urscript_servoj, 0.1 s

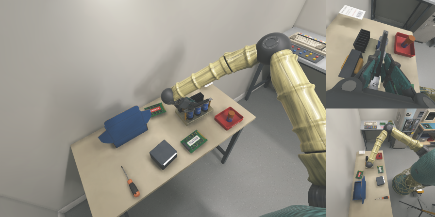R joints 116 32 40 98 91 93 155, 750 -356 157, -12 -68 -73, -99 17 0, 13. Torso joints 722. Base. Camera 290 169 970, 53 -35 -77, -63 -77 -9
servoj([2.0248, 0.5591, 0.7013, 1.7045, 1.5798, 1.6259, 2.7040])
rq_move(224)
set_torso([0.722])
set_base([0.000, 0.000, 0.0000])

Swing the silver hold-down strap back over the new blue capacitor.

servoj([2.0237, 0.5560, 0.6992, 1.7056, 1.5779, 1.6285, 2.7055])
rq_move(255)
